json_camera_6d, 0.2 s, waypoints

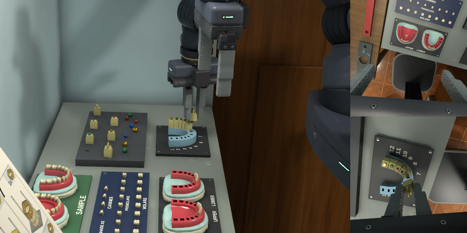R 40 -8 1290, -3 91 41, 95 -10 31, 17. L 60 -66 918, -4 92 40, -19 -40 90, 110. Base. Camera 580, 4 -92 -40
{"right": {"position": [0.040, -0.008, 1.290], "rotation": [-0.322, -0.394, 0.861, 0.946, -0.103, 0.307], "gripper": 0.017}, "left": {"position": [0.060, -0.066, 0.918], "rotation": [-0.981, 0.043, -0.188, -0.189, -0.400, 0.897], "gripper": 0.110}, "base": [0.000, 0.000, 0.000]}

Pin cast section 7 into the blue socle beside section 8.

{"right": {"position": [0.039, -0.006, 1.291], "rotation": [-0.322, -0.394, 0.861, 0.946, -0.102, 0.307], "gripper": 0.014}, "left": {"position": [0.061, -0.066, 0.918], "rotation": [-0.981, 0.042, -0.188, -0.189, -0.400, 0.897], "gripper": 0.110}, "base": [-0.001, 0.000, 0.000]}
